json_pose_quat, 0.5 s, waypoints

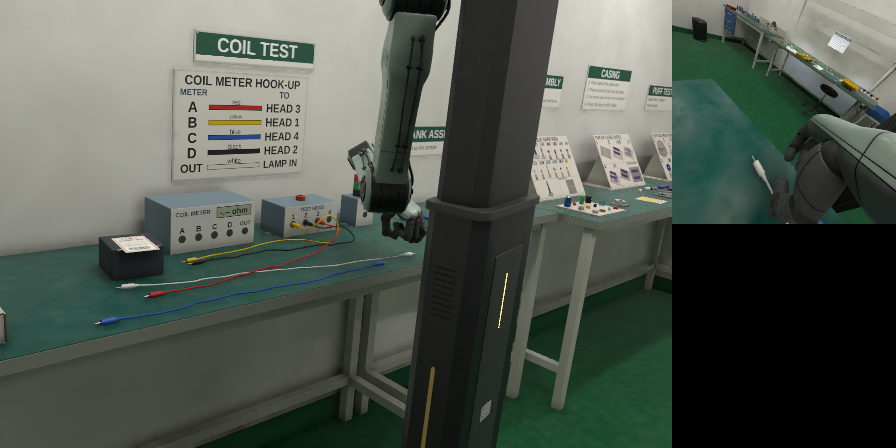R 262 -379 50, 5 -15 -99, -99 -16 -3, 15, tips 22 32 129, 23 81 131, 8 52 90, -13 49 79. Base. Camera -566 1074 510, 57 -78 -25, -79 -60 8
{"arm": {"position": [0.262, -0.379, 0.050], "rotation": [0.040, 0.760, -0.645, 0.068], "gripper": 0.015, "thumb": [0.022, 0.032, 0.129], "index": [0.023, 0.081, 0.131], "middle": [0.008, 0.052, 0.090], "ring": [-0.013, 0.049, 0.079]}, "base": [0.000, 0.000, 0.000]}

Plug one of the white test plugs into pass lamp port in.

{"arm": {"position": [0.255, -0.377, 0.034], "rotation": [0.048, 0.760, -0.645, 0.059], "thumb": [0.022, 0.033, 0.129], "middle": [0.007, 0.052, 0.090], "ring": [-0.013, 0.048, 0.079]}}
